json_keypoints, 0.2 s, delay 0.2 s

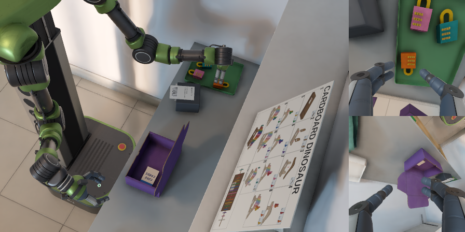R 404 -375 1023, 50 50 -71, -71 70 -1, 59, tips 0 -39 145, 12 38 147, -12 38 146. L 583 418 862, 0 -1 -100, -10 99 -1, 53, tips 0 35 146, 12 -34 146, -12 -34 146. Base. Camera 833 -811 2471, -19 49 -85, 91 41 4
{"right": {"points": [344.3, -435.4, 1107.6, 432.6, -403.1, 1023.1, 376.1, -347.3, 1022.7], "thumb": [0.0, -38.6, 145.1], "index": [11.5, 37.9, 146.5], "middle": [-11.5, 38.0, 146.5]}, "left": {"points": [583.5, 419.1, 982.3, 579.3, 454.0, 861.9, 586.8, 381.8, 862.6], "thumb": [0.0, 35.4, 145.7], "index": [11.5, -34.2, 146.4], "middle": [-11.5, -34.3, 146.5]}, "base": [0.0, 0.0, 0.000]}

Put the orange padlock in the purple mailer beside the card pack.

{"right": {"points": [343.9, -436.0, 1107.4, 432.5, -403.9, 1023.1, 375.5, -347.7, 1022.6], "thumb": [0.0, -38.8, 145.1], "index": [11.5, 38.2, 146.6], "middle": [-11.5, 38.5, 146.6]}, "left": {"points": [584.6, 420.0, 968.9, 577.5, 456.1, 849.0, 591.5, 384.6, 848.8], "thumb": [0.0, 36.0, 145.8], "index": [11.5, -34.6, 147.0], "middle": [-11.5, -34.1, 146.4]}, "base": [0.1, 0.1, 0.000]}
